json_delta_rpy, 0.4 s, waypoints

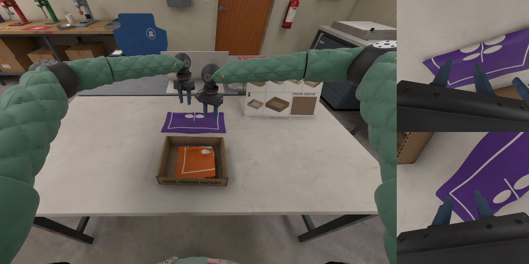R 766 -63 82, -14 -3 -99, 53 84 -10, 43. L 888 74 83, -22 -3 -98, -51 -85 14, 43. Base. Head 0 45. Camera 149 0 589, 70 0 -71, 0 -100 0

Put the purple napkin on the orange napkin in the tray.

{"right": {"position": {"x": -19.7, "y": 38.8, "z": -2.4}, "rotation": {"roll": 0.7, "pitch": -5.3, "yaw": 15.2}}, "left": {"position": {"x": -7.6, "y": -28.2, "z": -2.2}, "rotation": {"roll": 2.3, "pitch": -4.6, "yaw": 14.9}}, "head": {"pan": 0.0, "tilt": -0.1}}
